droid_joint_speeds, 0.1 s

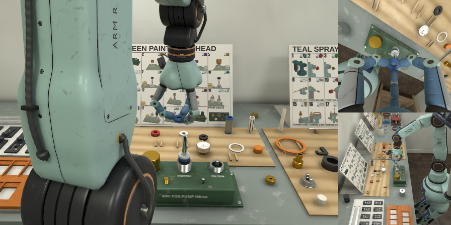R joints 19 -2 125 4 49 69, 324 -108 181, 2 0 -100, 1 -100 0, 23, tips 0 -21 133, 16 9 133, -16 9 133. Torso joints 280. Base. Camera -276 -92 501, 89 2 -45, 2 -100 0

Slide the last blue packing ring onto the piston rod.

[0.14, -0.06, 0.11, 0.03, -0.05, -0.16, 0.95, 0.000, 0.000, 0.000, 0.000, 0.000, 0.000, 0.000, 0.000, 0.000, 0.000, 0.000, 0.000, 0.00]
